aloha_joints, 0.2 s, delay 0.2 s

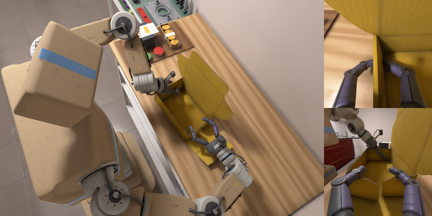R joints 69 38 -84 57 -39 72 124, 457 -150 75, -10 99 -7, 99 10 -1, 56, tips 0 -38 146, 0 35 146. L joints 111 -10 -125 103 -70 -31 -58, 482 81 28, 71 6 -70, 10 -99 2, 12, tips 0 16 144, 0 -13 143. Torso joints 443. Base. Camera 103 -357 936, 26 36 -90, 88 -48 6
[1.940, -0.182, -2.188, 1.806, -1.221, -0.535, -1.014, 0.09, 0.000, 0.016, 0.144, 0.000, -0.013, 0.143, 1.209, 0.665, -1.460, 0.986, -0.676, 1.261, 2.169, 0.45, 0.000, -0.038, 0.146, 0.000, 0.035, 0.146, 0.443, 0.000, 0.000, 0.000]

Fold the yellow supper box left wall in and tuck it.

[1.933, -0.065, -2.189, 1.908, -1.121, -0.670, -0.985, 0.00, 0.000, -0.011, 0.130, 0.000, 0.020, 0.124, 1.195, 0.655, -1.474, 0.962, -0.659, 1.274, 2.152, 0.44, 0.000, -0.037, 0.146, 0.000, 0.035, 0.146, 0.442, 0.000, 0.000, 0.000]
